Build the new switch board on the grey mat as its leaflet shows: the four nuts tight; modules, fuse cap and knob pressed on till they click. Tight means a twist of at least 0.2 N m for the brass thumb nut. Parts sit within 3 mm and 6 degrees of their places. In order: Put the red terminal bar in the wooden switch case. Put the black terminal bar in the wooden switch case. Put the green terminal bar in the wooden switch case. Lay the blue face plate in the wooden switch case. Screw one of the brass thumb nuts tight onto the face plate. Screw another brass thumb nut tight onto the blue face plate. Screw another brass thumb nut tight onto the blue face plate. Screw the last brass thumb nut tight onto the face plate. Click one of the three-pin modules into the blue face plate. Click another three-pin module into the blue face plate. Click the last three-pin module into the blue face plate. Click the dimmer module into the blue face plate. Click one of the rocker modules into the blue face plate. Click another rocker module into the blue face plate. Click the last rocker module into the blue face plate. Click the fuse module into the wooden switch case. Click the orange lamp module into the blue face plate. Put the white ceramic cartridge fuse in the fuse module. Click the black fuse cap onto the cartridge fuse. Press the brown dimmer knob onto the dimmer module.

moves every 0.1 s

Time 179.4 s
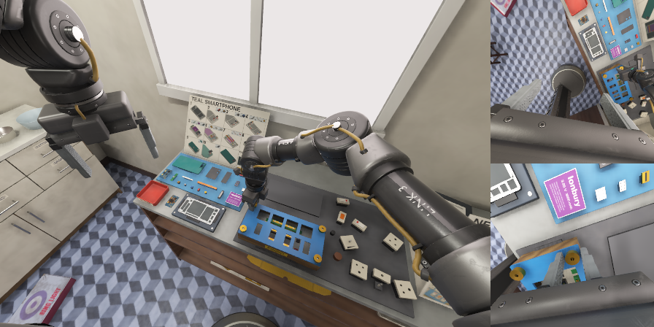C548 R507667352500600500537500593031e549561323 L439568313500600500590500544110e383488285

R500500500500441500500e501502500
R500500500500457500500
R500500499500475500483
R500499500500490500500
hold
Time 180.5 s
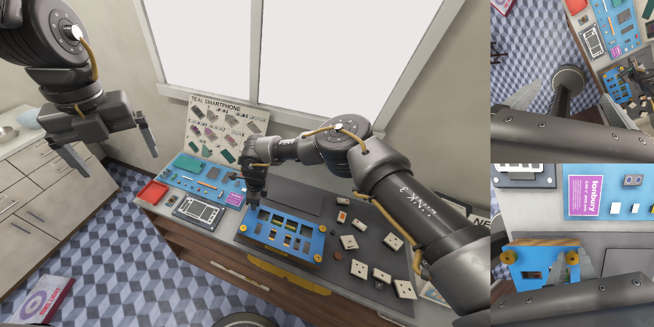C548 R507666351500600500526500597022e550563323 L439567313500600500590500544110e383488285

R500500500500564500500
R500500500500563500500
R500500499500564500500
R500500499500563500500
R500500499500564500500
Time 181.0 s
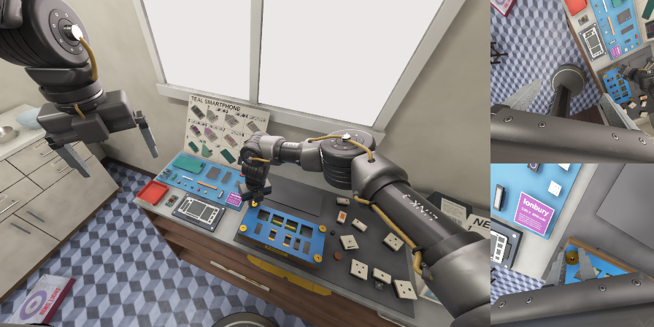C548 R507666351500600500597500523022e553571322 L439567313500600500590500544110e383488285

R500500499500564500500
R499500499500564500500
R499500499500564500500e502508497
R499500499500563500500e501501499
R499500499500563500500e501499500
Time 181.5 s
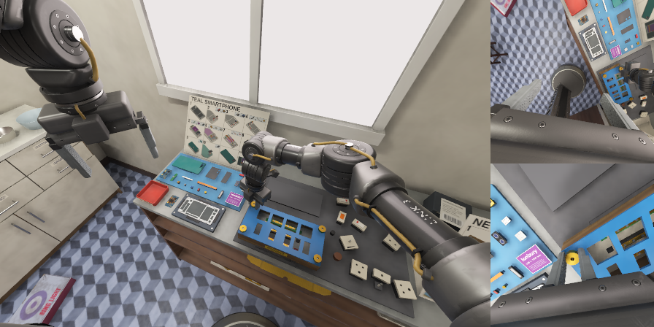C548 R507667352500600500573500432022e554576320 L439568313500600500590500544110e383488285

R499500499500564500500e501501500
R499500500500564500500e502500499
R499500500500563500500e500499500
R499500500500564500500e499500500
R499500500500560500500e500500500
